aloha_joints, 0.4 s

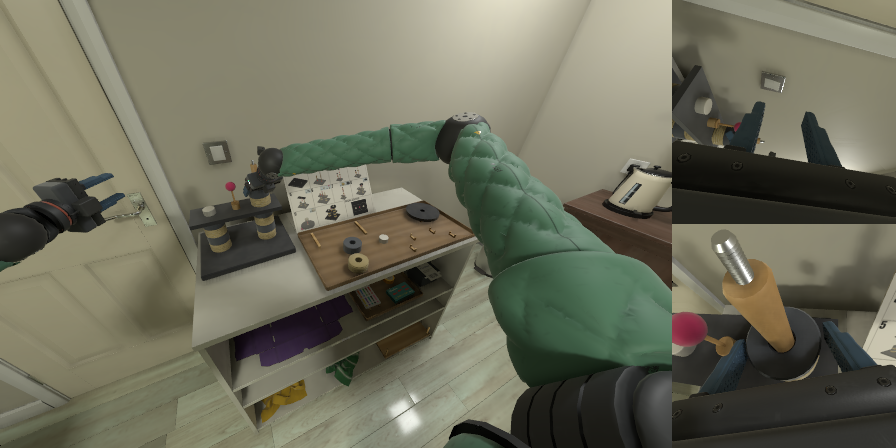R joints 103 34 -108 97 -122 46 60, 962 -52 1097, 70 26 -67, 35 -94 0, 86. L joints 61 67 -57 120 15 -25 -25, 840 297 1220, 90 -43 0, 0 0 100, 44. Torso joints 690. Base. Head -22 34. Camera 147 -30 1467, 76 -31 -57, -38 -93 1
[1.063, 1.173, -0.994, 2.089, 0.268, -0.437, -0.430, 0.40, 1.802, 0.592, -1.880, 1.687, -2.126, 0.806, 1.053, 0.78, 0.690, 0.000, 0.000, 0.000, -0.388, 0.595]

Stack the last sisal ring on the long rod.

[1.067, 1.173, -0.996, 2.089, 0.272, -0.438, -0.432, 0.40, 1.836, 0.716, -1.892, 1.871, -2.175, 0.846, 1.110, 0.78, 0.689, 0.000, 0.000, 0.000, -0.386, 0.595]
